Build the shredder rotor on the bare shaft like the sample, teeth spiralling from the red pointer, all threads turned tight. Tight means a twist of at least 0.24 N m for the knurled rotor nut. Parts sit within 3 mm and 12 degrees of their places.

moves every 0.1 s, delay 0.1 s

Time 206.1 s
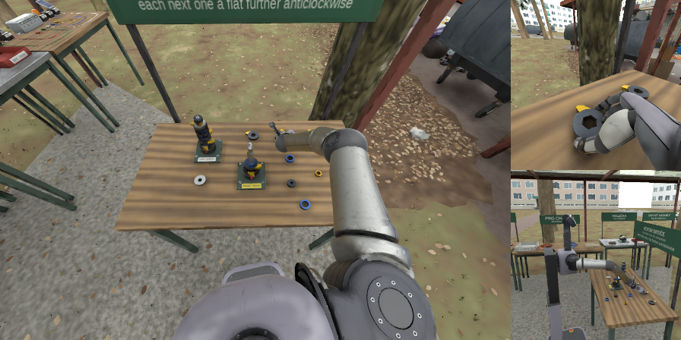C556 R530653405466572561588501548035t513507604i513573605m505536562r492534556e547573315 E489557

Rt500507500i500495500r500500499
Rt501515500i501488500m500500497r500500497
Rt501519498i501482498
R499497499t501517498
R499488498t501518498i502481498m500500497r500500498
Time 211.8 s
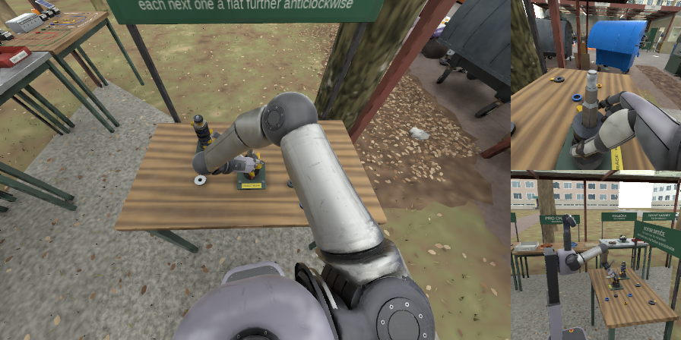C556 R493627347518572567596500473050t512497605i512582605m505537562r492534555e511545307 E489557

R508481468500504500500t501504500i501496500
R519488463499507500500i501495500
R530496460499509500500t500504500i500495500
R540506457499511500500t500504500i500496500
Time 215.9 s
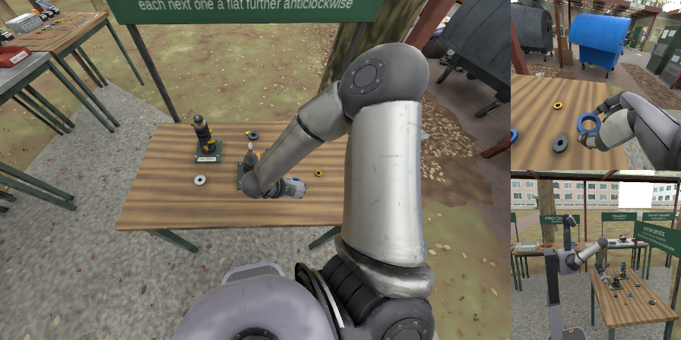C556 R526619323519577561595501469021t512515604i512561605m505537555r492535549e536525300 E489557

R453459533500464500500
R453462535501461500500
R455467536501459500500
R457471535501458500500
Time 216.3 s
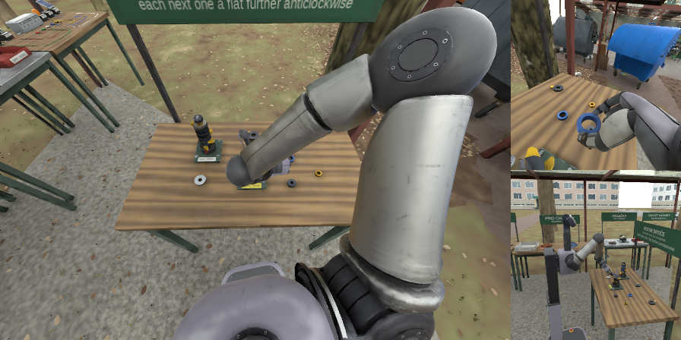C556 R509605336492577563599501512021t512515604i512561605m505537555r492535549e539518293 E489557

R463479532501461500500
R469487527501466500500
R478497520501475500500
R486504513500484500500
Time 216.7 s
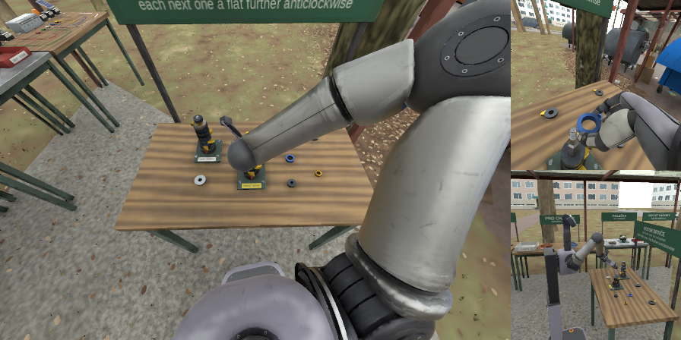C556 R496598346465577554584500554021t512515604i512561605m505537555r492535549e545518292 E489557

R493506506500492500500
hold
hold
hold
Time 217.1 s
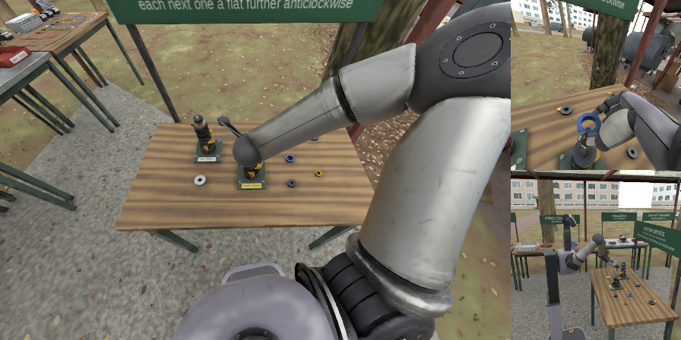C556 R493600349460577550578500563021t512515604i512561605m505537555r492535549e545519293 E489557

R499500499
hold
hold
R499500500
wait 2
R499505500
R500511501500499500500
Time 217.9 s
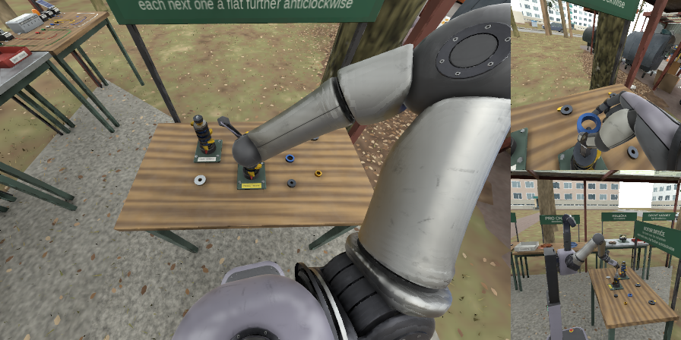C556 R493600349460577550578500562021t512515604i512561605m505537555r492535549e545519293 E489557

R500520501
R500525500
R499528499
R499527499
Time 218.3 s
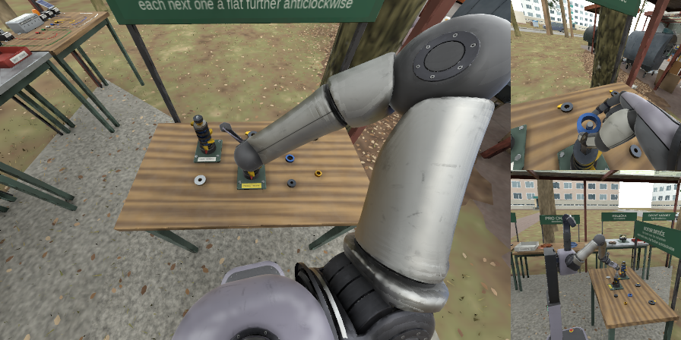C556 R493606349460577550578500563021t512515604i512561605m505537555r492535549e543522296 E489557

R499523499
R500520499
R500521499
R499525499
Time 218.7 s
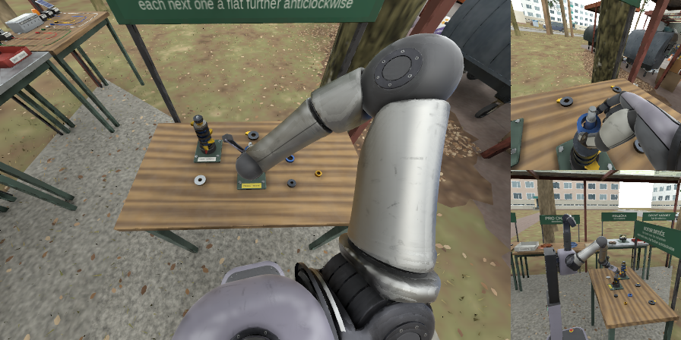C556 R493615349459577550578500563021t512515604i512561605m505537555r492535549e540527301 E489557

R499525500
R499522500t502505500i501496500
R499513500t500502500i500498500
Rt500499500i500501500
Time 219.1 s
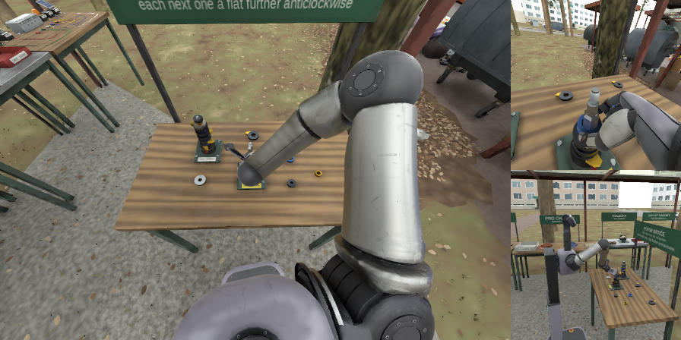C556 R493624349459577550578500563022t512515604i512561605m505537555r492535549e536533306 E489557

Rt500498500i500502500
Rt500496500i500503500
Rt500495500i500504500
Rt500490500i500510500m500500503r500499503
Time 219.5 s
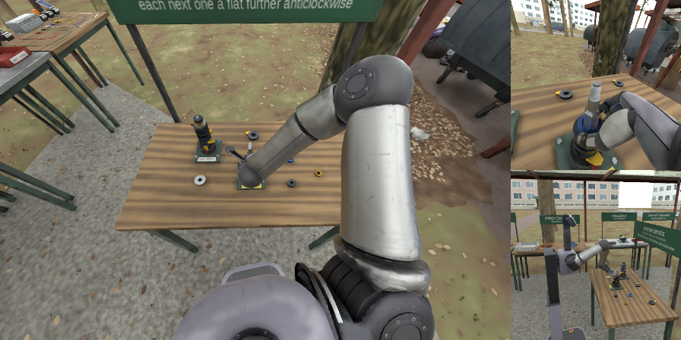C556 R493625349459577550578500563025t513512604i512564605m505537555r492535549e536534306 E489557

Rt500492500m500500505r500499504
Rt500496500m500500505r500499504
Rm500500504r500500503
Rr500500502
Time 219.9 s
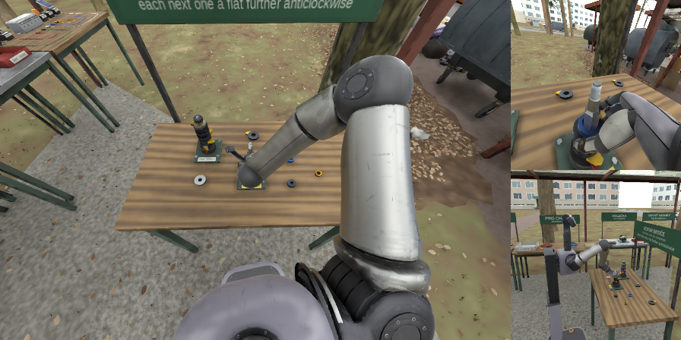C556 R493625349459577550578500563038t512505605i512573605m505537561r492534554e536534306 E489557

hold
Rr500500501
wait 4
R500499499
hold
hold
R505492495
R512485493t500496500i500505500
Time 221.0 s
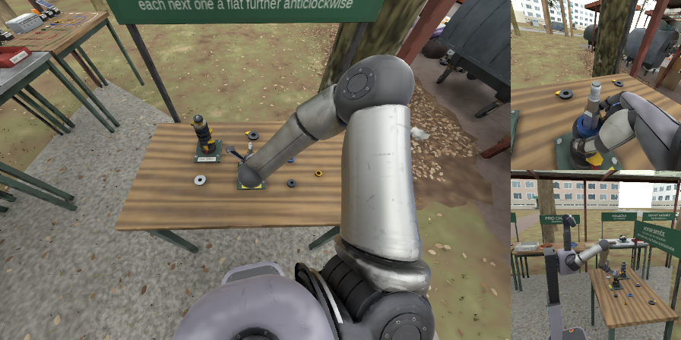C556 R494624349459577550578500563038t512505605i512573605m505537562r492534555e537533305 E489557

R523480494t500492500i500508500
R533480499
R545486509500501501500e545491484
R554492519501502501500e550498484
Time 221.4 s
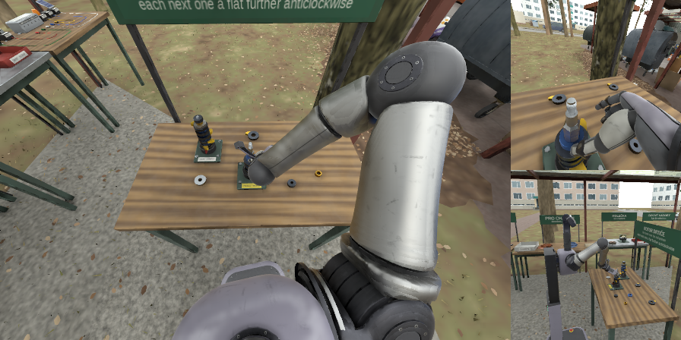C556 R505618349459577550578500563049t512497604i512581605m505537562r492534555e548528300 E489557

R560500528
R562506534501502500500
R562510537501502500500
R561512537501503500500
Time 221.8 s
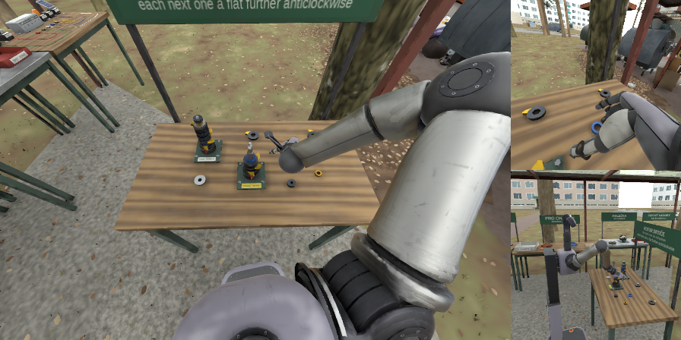C556 R523619358460576551579501561050t512497604i512581605m505537562r492534555e560529296 E489557

R561515537
R560517537501502500500
R560519537501502500500
R560520537501502501500
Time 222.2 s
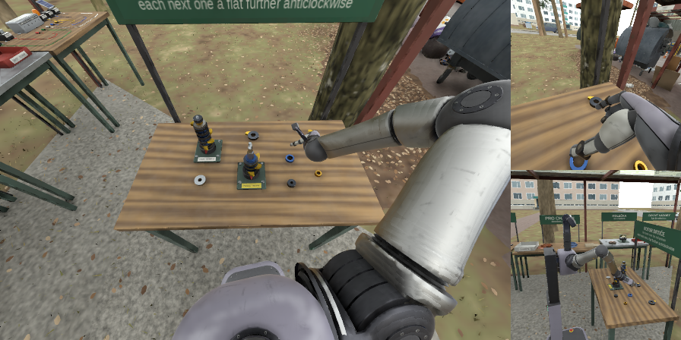C556 R547625373460575553581500559050t512497604i512581605m505537562r492534555e573538295 E489557

R559522537502503501500
R557523537
R552525536503502501500
R544526534503502501500
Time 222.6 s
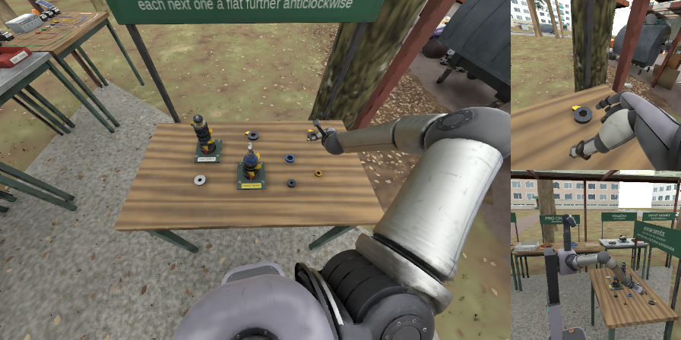C556 R567634387461573555582501557050t512497604i512581605m505537562r492534555e577550297 E489557

R530524528
R516519521
R505511512
hold
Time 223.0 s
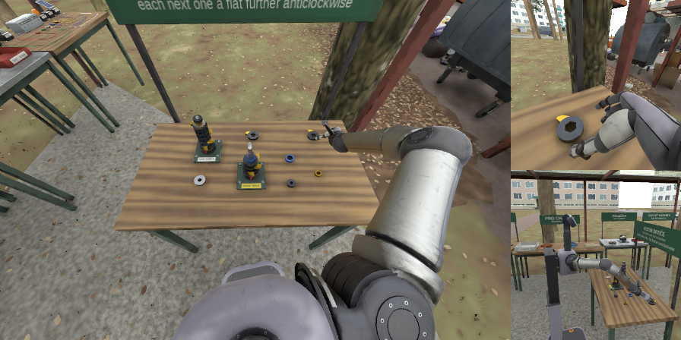C556 R576641395461572557583500556050t512497604i512581605m505537562r492534555e576560301 E489557

hold
hold
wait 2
R498499499
hold
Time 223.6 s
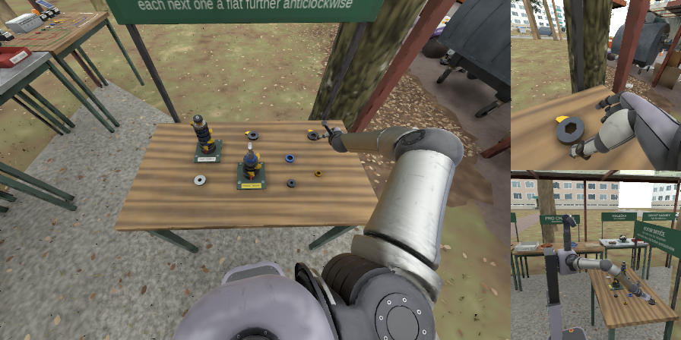C556 R576641395461572557583500556050t512497604i512581605m505537562r492534555e576561302 E489557

hold
hold
R495505504t500502500i500498500
R492512510t501508501i501492501m500500499r500500499
R488520516500501500500t500503500i500497500m500500501r501500500
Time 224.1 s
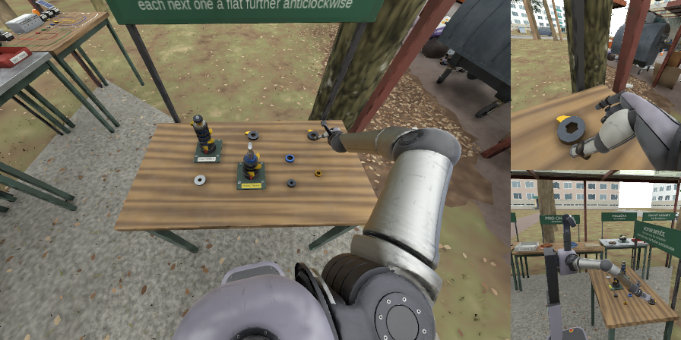C556 R575643397461572557583500556045t513499605i512578606m505537562r492534555e574563303 E489557

R486524519t500509501i500492501m500500499r500500499
R486522517t500499499i500503499m500500501r500500501
R489518513t500501499i500499499
R493510508t500501499i500498499
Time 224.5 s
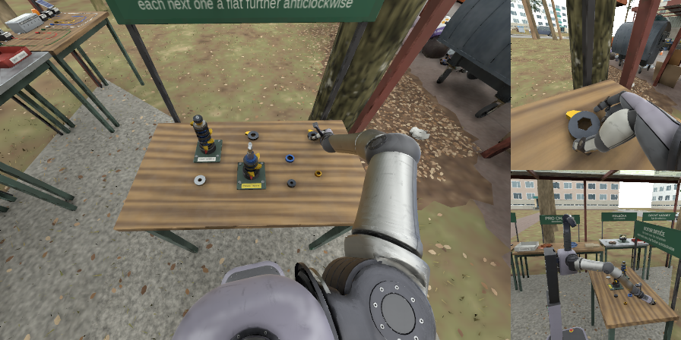C556 R571651403461572557583500555040t513503605i513576605m505537562r492534556e567572308 E489557

Rt500504500i500495500
Rt500505500i500494500
Rt500505500i500499500
Rt500502500i500497500
Rt500508500i501490500m500500498r500500498
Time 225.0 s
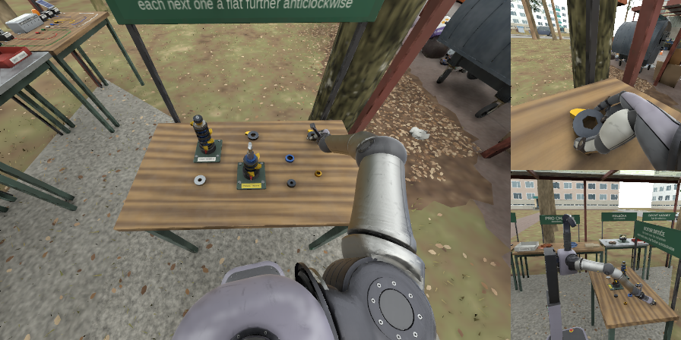C556 R570653404461572558583500555035t513507604i512572605m505537563r492534556e565573309 E489557

Rt501515499i502483499m500500497
R499497499t501518498i502482498r500500497
R498489498t501519498i501482498m500500497
R495478495501500500500r500500498
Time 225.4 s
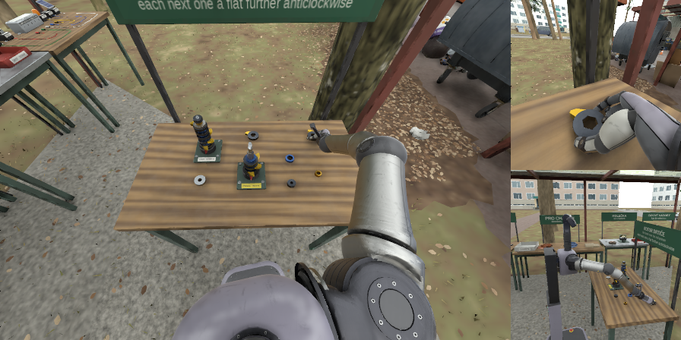C556 R570652404461572557583500555033t512507604i513570605m505537559r492534553e565572309 E489557

R486464488502502501500m500500497r500500498
R476455480502503501500r500500498
R465452472503505502500
R457454466503506502500m500500498r500500498
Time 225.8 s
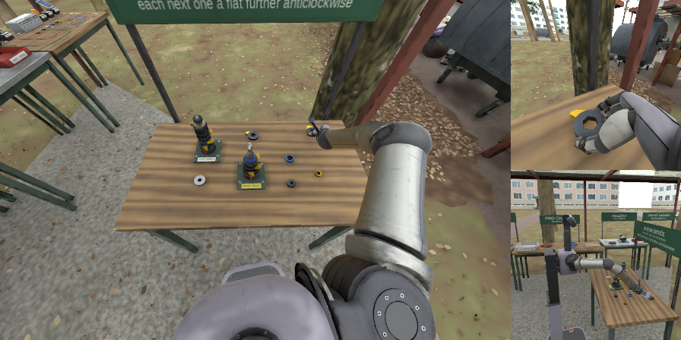C556 R563639399462570561585500553033t512507604i512570605m505537556r492534551e568557306 E489557

R452458462503508502500e499457487
R449460460503509501500e494462489
R447462460502509501500m500500498r500501498
R446462460501510501500
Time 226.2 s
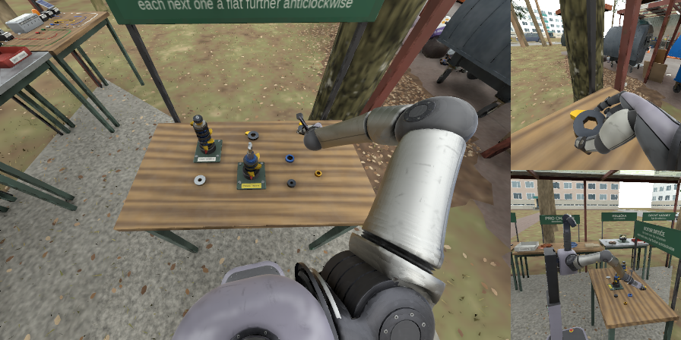C556 R546625386467567567590500544033t512507604i512570605m505537555r492534549e566543302 E489557

R446463461500511500500
R446463461500511500500m500501499r500501499
R445464461499510499500
R445465461499508499500
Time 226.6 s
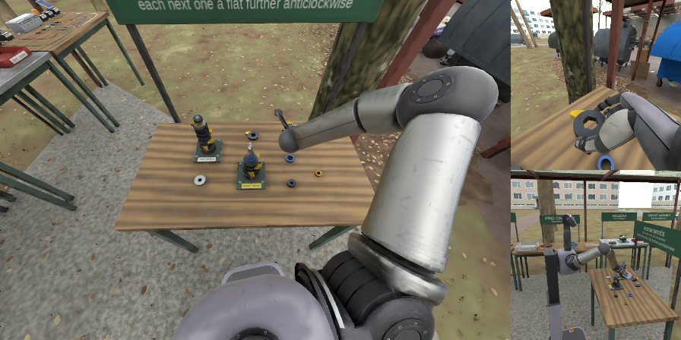C556 R528612373476567570595500532034t512507604i512570605m505537553r492535547e556532301 E489557

R444466461498505499500
R444468461497501499500
R444470461497497499500
R446474462497494499500
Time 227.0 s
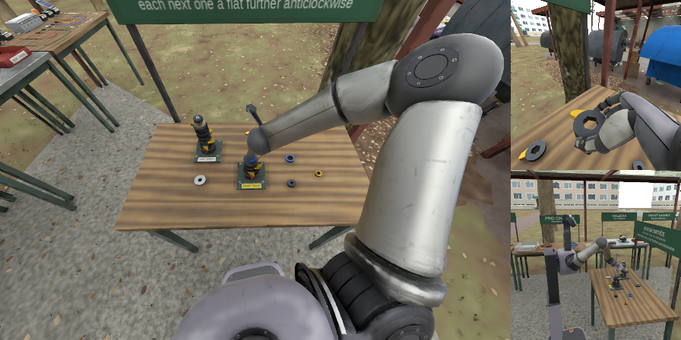C556 R509601360479569569596500529034t512507604i512570605m505538553r492536547e545524297 E489557

R452482466497492499500
R461492472497492499500
R473502481498493500500
R484509489
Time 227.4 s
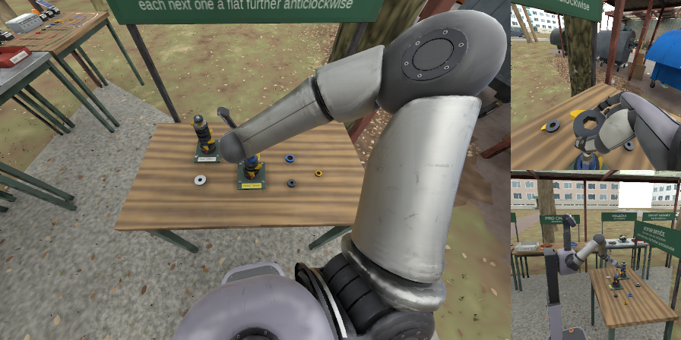C556 R495598350474572565593500537034t512507604i512570605m505538553r492536547e539521295 E489557

R492509494
R497505497500499500500
hold
hold
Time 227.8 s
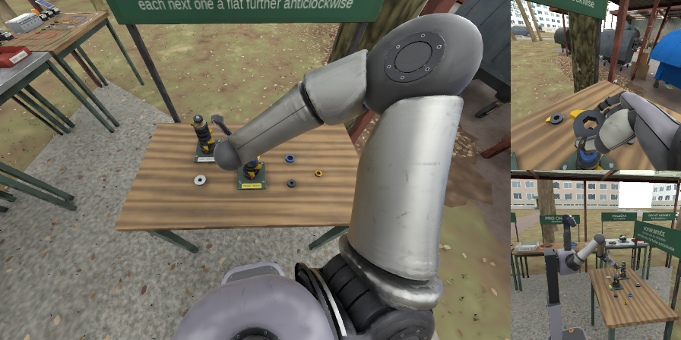C556 R493600348473572564592500539034t512507604i512570605m505538553r492536547e537522296 E489557

hold
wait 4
R500504500
R500510501
R499518501500501500500
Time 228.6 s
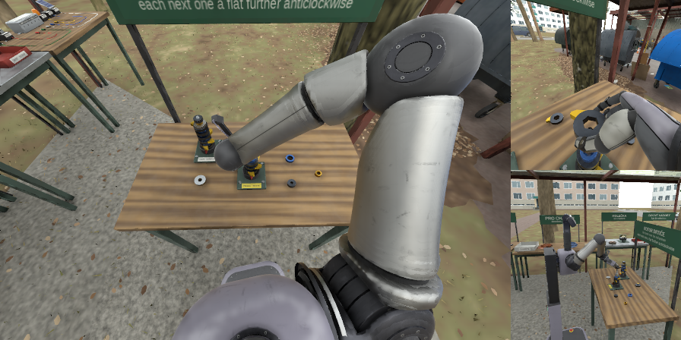C556 R493601349472572564592500539034t512507604i512570605m505538553r492536547e536522297 E489557

R499524500t503519498r500501500
R499526499
R500525499
R500520499
